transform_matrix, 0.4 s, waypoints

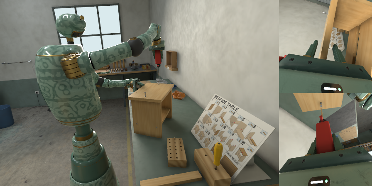R 614 14 1310, 31 38 -87, -79 61 -1, 42. L 471 4 1090, 18 -98 0, 0 0 -100, 50. Base. Camera 73 -1051 1443, 31 89 -32, 93 -35 -7
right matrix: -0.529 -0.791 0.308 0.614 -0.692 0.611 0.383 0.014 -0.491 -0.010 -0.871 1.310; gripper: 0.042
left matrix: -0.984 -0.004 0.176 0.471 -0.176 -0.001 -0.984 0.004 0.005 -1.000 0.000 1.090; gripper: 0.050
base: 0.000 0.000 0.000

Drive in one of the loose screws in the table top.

right matrix: -0.528 -0.791 0.308 0.613 -0.692 0.611 0.384 0.013 -0.492 -0.010 -0.871 1.312; gripper: 0.031
left matrix: -0.984 -0.004 0.178 0.472 -0.178 0.001 -0.984 -0.003 0.004 -1.000 -0.002 1.090
